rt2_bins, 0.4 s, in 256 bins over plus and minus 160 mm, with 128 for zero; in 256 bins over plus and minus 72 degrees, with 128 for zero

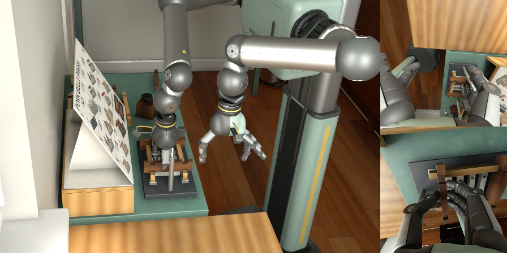R 501 108 88, -3 -10 -99, -28 -95 11, 9, tips 0 -14 145, 23 12 147, 0 12 147, -23 12 147. L 413 309 223, 0 0 -100, 96 -27 0, 96, tips 0 58 145, 23 -102 129, 0 -56 147, -23 -102 129. Base. Camera 1033 1304 1078, -38 -74 -55, -91 42 6

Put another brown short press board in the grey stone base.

0 128 128 121 128 128 128 255 128 128 128 128 128 128 128 128 128 128 128 128 128 128 128 128 128 128 60 128 128 128 128 128 128 128 128 128 128 128 128 128 128 128
